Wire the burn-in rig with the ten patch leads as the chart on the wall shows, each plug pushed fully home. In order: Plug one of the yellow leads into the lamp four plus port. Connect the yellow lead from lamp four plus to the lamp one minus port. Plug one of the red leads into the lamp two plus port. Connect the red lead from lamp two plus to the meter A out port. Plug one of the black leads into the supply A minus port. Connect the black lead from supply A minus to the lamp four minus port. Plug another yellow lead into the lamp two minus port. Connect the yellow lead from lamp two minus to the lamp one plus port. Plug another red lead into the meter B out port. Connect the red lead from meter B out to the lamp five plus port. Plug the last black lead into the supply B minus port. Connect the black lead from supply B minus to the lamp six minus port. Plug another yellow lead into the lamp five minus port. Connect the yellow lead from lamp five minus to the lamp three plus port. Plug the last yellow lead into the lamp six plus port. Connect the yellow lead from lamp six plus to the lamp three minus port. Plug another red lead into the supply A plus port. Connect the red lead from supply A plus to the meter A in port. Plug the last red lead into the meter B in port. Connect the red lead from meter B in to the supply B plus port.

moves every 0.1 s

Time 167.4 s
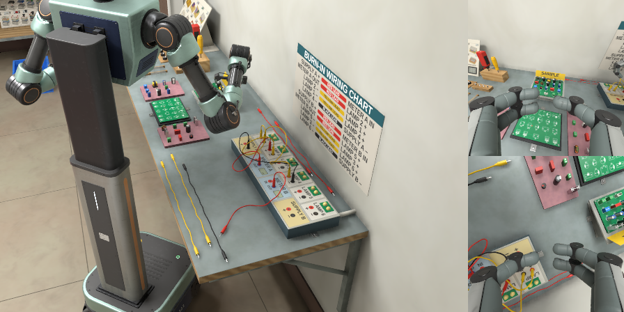C536 R502744684486597519498481598018t500482630i512517631m488517630e494712599 L407717736582533546549500413018t500518630i512483630m488483630e308710649

R476480524515536517500
R476479521516534518500
R476479519516533519500
R476478517517532521500
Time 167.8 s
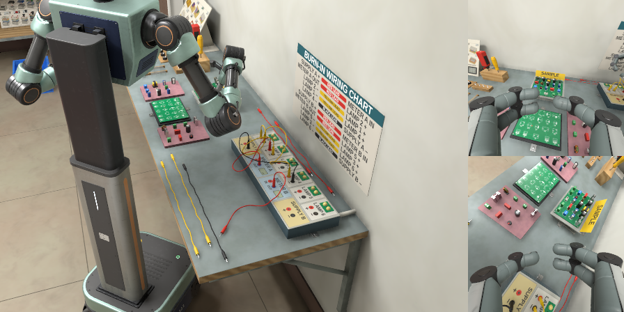C536 R491735696479583552557467576018t500482630i512517631m488517630e495709591 L407717736582533546549500413018t500518630i512483630m488483630e308710649

R475477515518531523500
R475476512519528524500
R475476511520526525500
R475476508520523525500
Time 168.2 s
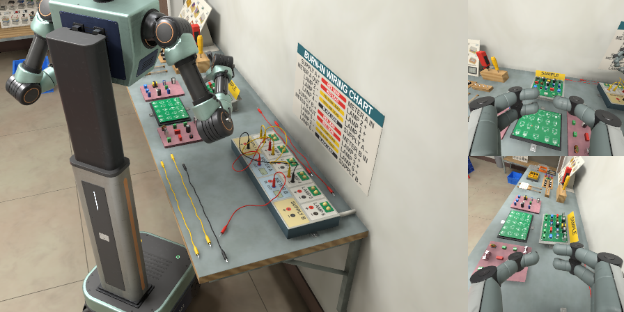C536 R481724702481558579590478538018t500482630i512517631m488517630e488708580 L407717736582533546549500413018t500518630i512483630m488483630e308710649

R476477506520520525500
R480481503517515521500
R485487501513510516500
R492493500508505509500
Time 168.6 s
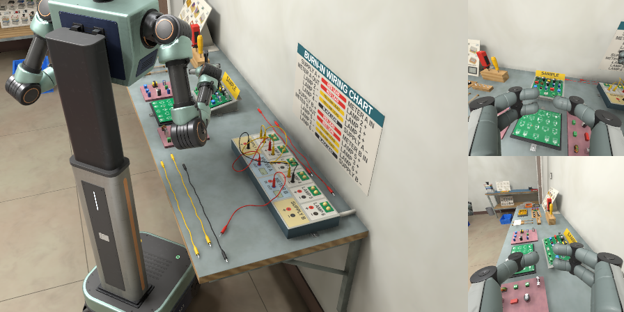C536 R473717703485534593599499516018t500482630i512517631m488517630e468711573 L407717736583533546549500413018t500518630i512483630m488483630e308710649

R498498500
R500500500500500501500
hold
R500500500
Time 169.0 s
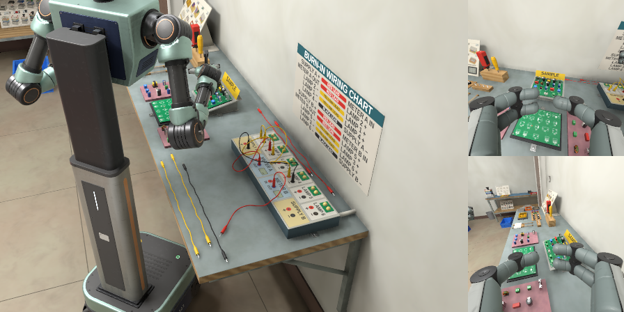C536 R473717703485533593599500516018t500482630i512517631m488517630e465711572 L407717736582533546549500413018t500518630i512483630m488483630e308710649

hold
B500501494
B500503484
B501506472
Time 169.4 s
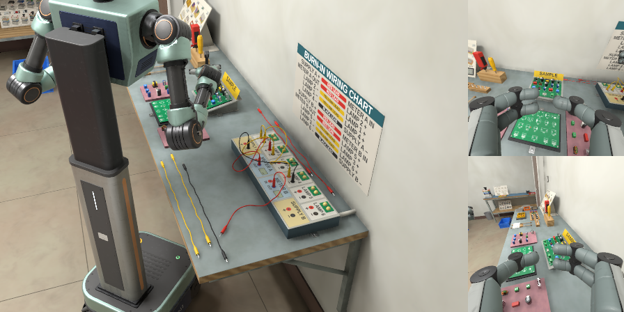C536 R475717701488533594599500513018t500482630i512517631m488517630e464711571 L410717735584533544546500411018t500518630i512483630m488483630e309710651

B501509460
B502511450
B502513440
B502514432
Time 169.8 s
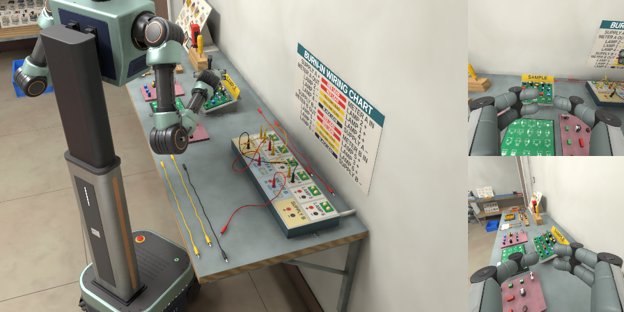C536 R481717693500533594600500500018t500482630i512517631m488517630e453711565 L421717735589533532534500406018t500518630i512483630m488483630e310710665

B502515427
B503516422
B503517420
B503517419
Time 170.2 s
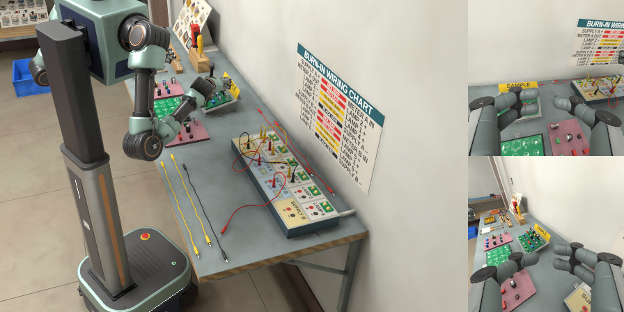C536 R489717674523533591597500475018t500482630i512517631m488517630e433711558 L441717730594533509510500400018t500518630i512483630m488483630e315710686

B503517418
B503516423
B502516426
B502514435
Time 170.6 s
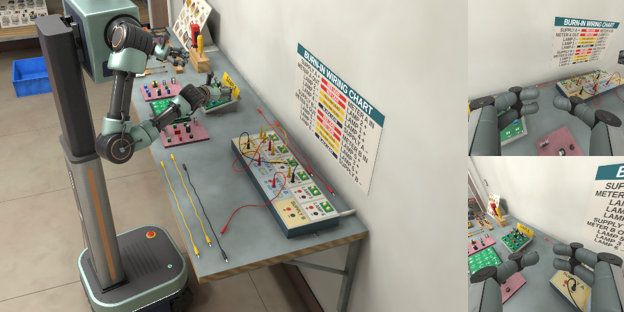C536 R492717659541533585590500457018t500482630i512517631m488517630e412711555 L456717722594533491490500400018t500518630i512483630m488483630e326710707

B502512440
B502510452
B501508462
B501506473
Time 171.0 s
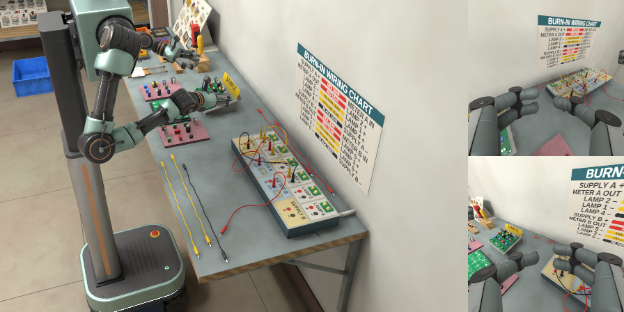C536 R493717646553533578583500444018t500482630i512517631m488517630e397711556 L466717715592533477476500403018t500518630i512483630m488483630e335710719

B500503485
hold
hold
hold
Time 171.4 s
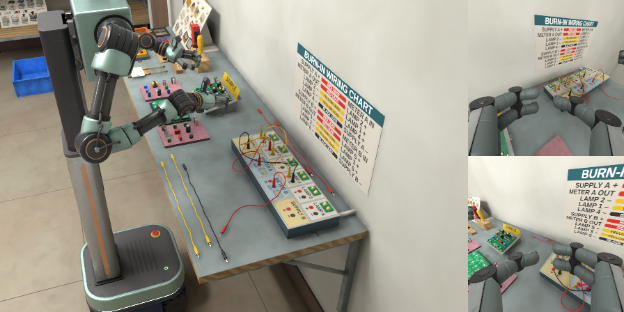C536 R492717644555533577581500442018t500482630i512517631m488517630e394711556 L468717713591533474473500404018t500518630i512483630m488483630e337710721

hold
hold
R500509490496501503500
R501520478491502506500
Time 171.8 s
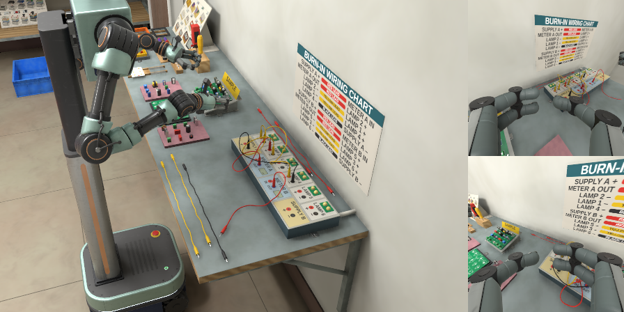C536 R492720641555538575581500441018t500482630i512517631m488517630e396710554 L468717713591533474473500404018t500518630i512483630m488483630e337710721

R501530466484504510500
R502536458480506514500
R503538454477507516500
R503538453476507516500
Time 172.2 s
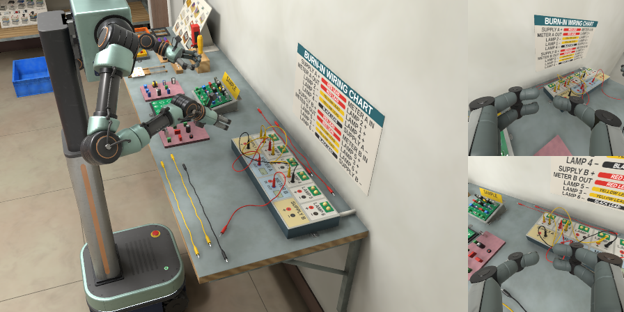C536 R493735623549567556576498435018t500482630i512517631m488517630e407698536 L468717713591533474473500404018t500518630i512483630m488483630e337710721

R503537452475507517500
R503536452475506517500
R503535451474506517500
R503535450474507517500
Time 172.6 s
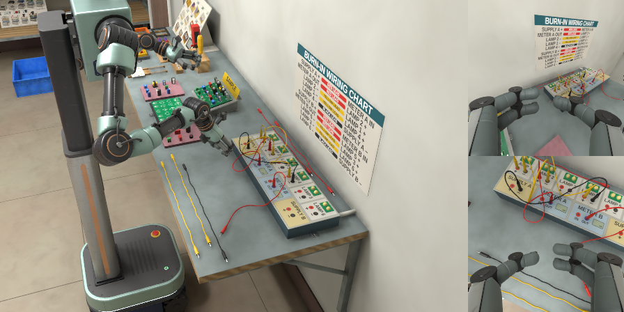C536 R494752602533592522571492430018t500482630i512517631m488517630e416697534 L468717713591533475473500404018t500518630i512483630m488483630e337710721

R503534449474507517500
R503534449474507518500
R504534449473507518500
R504533450474506518500
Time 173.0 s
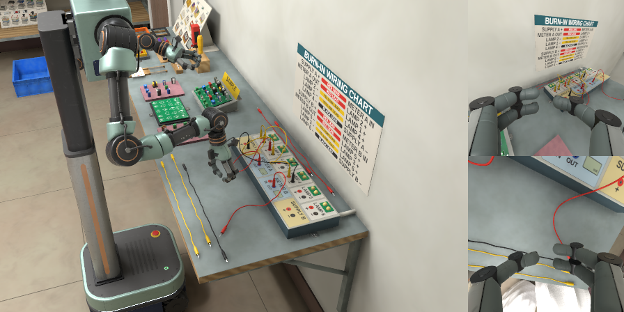C536 R495766579509598485567483428018t500482630i512517631m488517630e420708546 L468717713591533475473500404018t500518630i512483630m488483630e337710721

R503535449473507519500
R503535451473507518500
R503535458475506516500
R502534466480504514500
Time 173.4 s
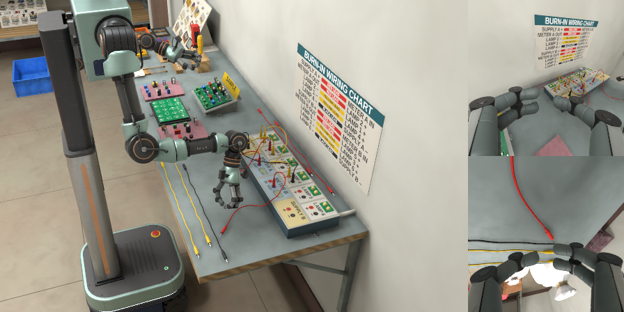C536 R496779560484588455565475428018t500482630i512517631m488517630e430716563 L468717713591533475473500404018t500518630i512483630m488483630e337710721

R500532478488502508500
R499527489495500503500
R499516496
R499505499
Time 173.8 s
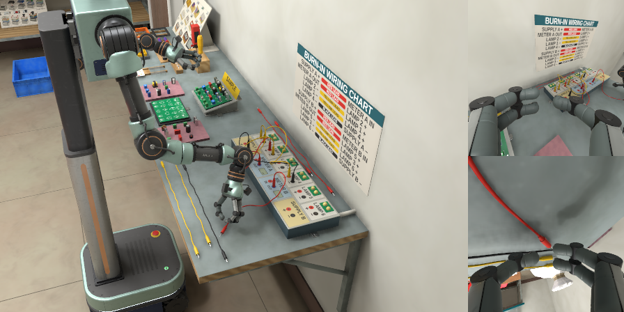C536 R496789553476581446566473430018t500482630i512517631m488517630e436718570 L468717713591533475473500404018t500518630i512483630m488483630e337710721

hold
R499500501
R500501501
R498508499
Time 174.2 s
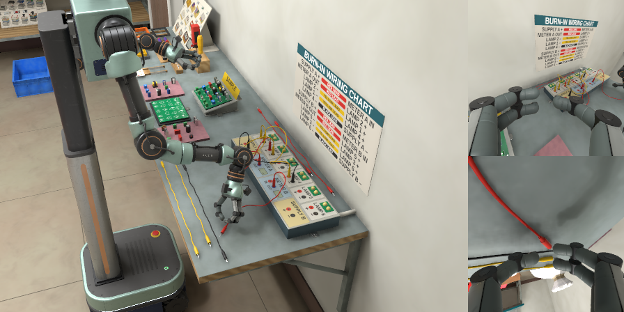C536 R496790554476581446566472430018t500482630i512517631m488517630e436718570 L468717713591533474473500404018t500518630i512483630m488483630e337710721

R496515498
R496516499
R498511500
R500507500
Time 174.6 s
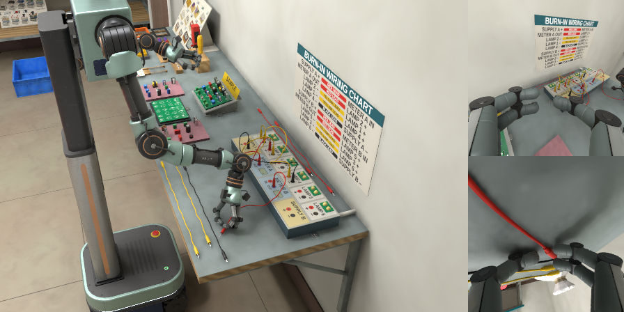C536 R495796553476581446566473430018t500482629i512517631m488517630e437718572 L468717713591533474473500404018t500518630i512483630m488483630e337710721

R500505500
hold
Rt500505501i500495500m500495500
Rt500505501
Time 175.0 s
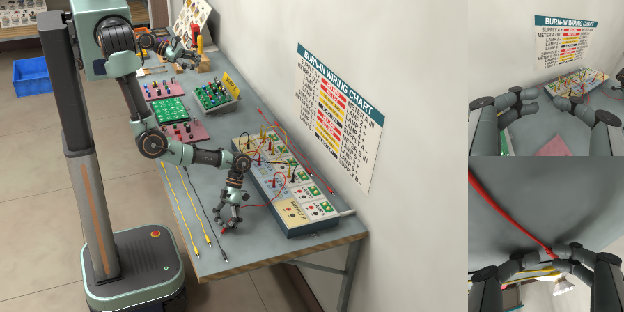C536 R495796553476581447566473430015t500484629i512517631m488516630e437718572 L468717713591533474473500404018t500518630i512483630m488483630e337710721

Ri500495500m500495500
Rt500504500i500495500m500495500
Rt500504500i500495500m500495500
Rt500504500i500495500m500495500
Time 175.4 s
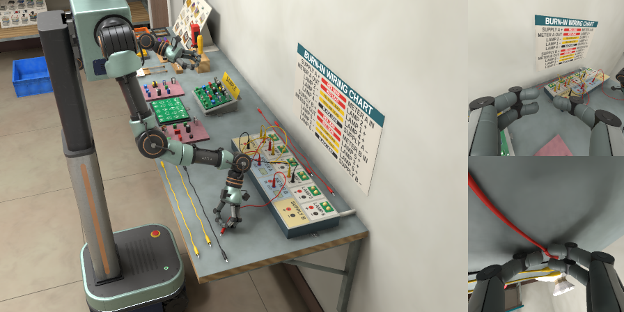C536 R495796554476581447566473430004t500488630i512510631m488509631e437718572 L468717713591533474473500404018t500518630i512483630m488483630e337710721

Rt500504500i500495500m500495500
Rt500504500i500495500m500496500
Rt500499500i500500501m500500499
Rt500505496i500496498m500497497
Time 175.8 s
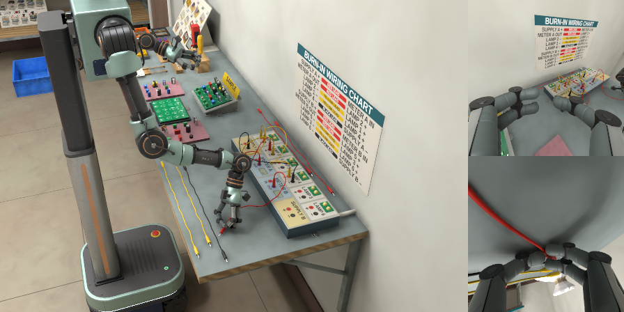C536 R495796553477581446566472430000t500490630i512508630m488505630e437718572 L468717713591533474473500404018t500518630i512483630m488483630e337710721

Rt500511491i500492495m500492494
Rt500515489i500488493m500489493
R499500501i500487494m500491495
R499493501
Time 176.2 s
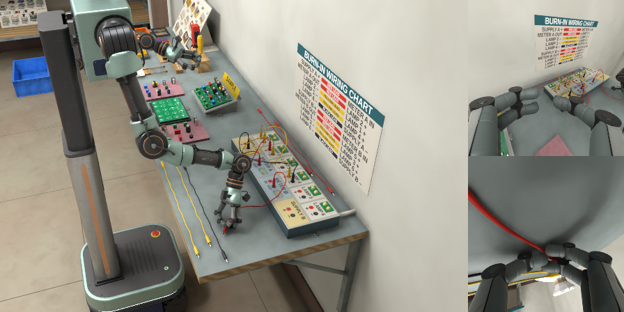C536 R495797553477581446566472430000t500494627i512507628m488500627e437718572 L468717713591533474473500404018t500518630i512483630m488483630e337710721

R499486501t500512492
R499479500t500510494i500489496m500495498
R498478500t500506496i500492497m500498499
R499480499t500505497i500493498m500498500
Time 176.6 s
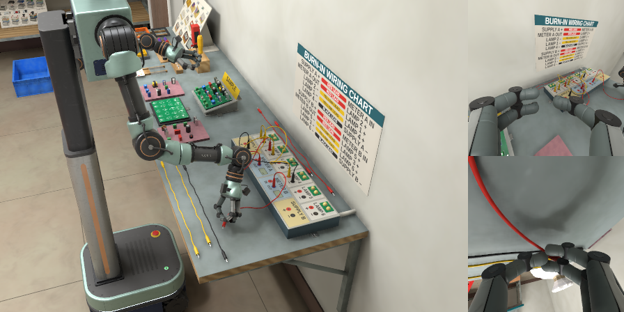C536 R495789553477581446566472430000t500494628i512507630m488500628e435718569 L468717713591533474473500404018t500518630i512483630m488483630e337710721

R500485499
R499493500
hold
hold
hold
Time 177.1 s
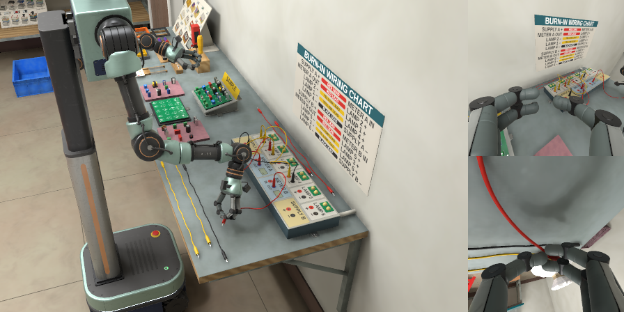C536 R495786553476581446566472430000t500493629i512507631m488501629e434717567 L468717713591533474473500404018t500518630i512483630m488483630e337710721

hold
hold
R498499499
hold
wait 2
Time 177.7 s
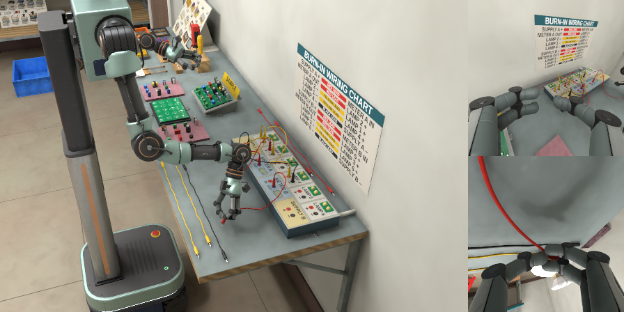C536 R495786553476581446566473430000t500493629i512507631m488501629e434717567 L468717713591533474473500404018t500518630i512483630m488483630e337710721

R503486501
R508473502500500499500
R520464505502500496500
R531462508504501492500
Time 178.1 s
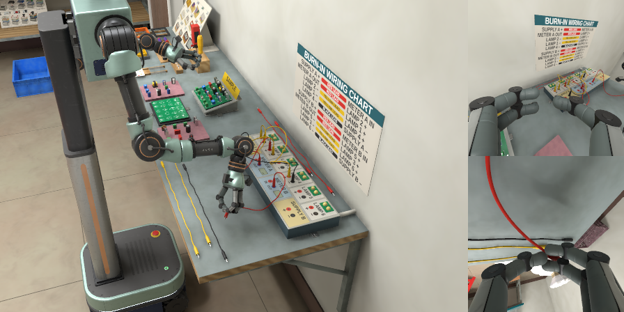C536 R497779554477581446566472430000t500493629i512507631m488501629e436716565 L468717713591533474473500404018t500518630i512483630m488483630e337710721

R542463511508502484500
R547468513512503477500
R549474514516502472500t500507495i500492496m500496498
R549478515519501471500
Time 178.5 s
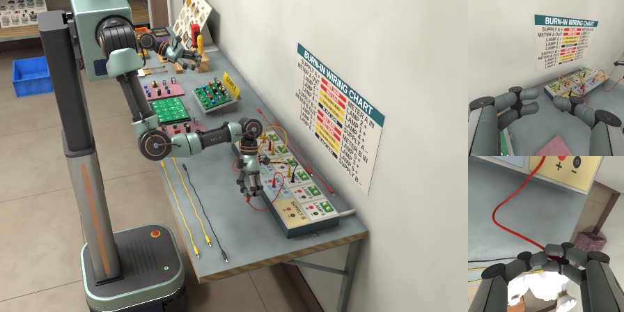C536 R516765559499591458555466424000t500493629i512507631m488501629e441711558 L468717713591533474473500404018t500518630i512483630m488483630e337710721

R546481516521500472500t500509494i500491495m500495497
R545483517523500472500t500511492i500490494m500494496
R544486519526500474500t500512491i500488493m500493495
R542488519528500476500t500513490i500487492m500492494
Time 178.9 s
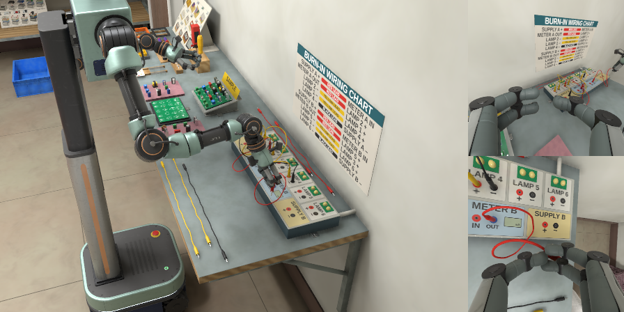C536 R537758566536592486542471414000t500494629i512507630m488500628e441704546 L468717713591533474473500404018t500518630i512483630m488483630e337710721

R538490519530501479500t500515489i500486492m500491494
R533492519531502482500
R530495519533504485500
R527496519534506487500i500485492
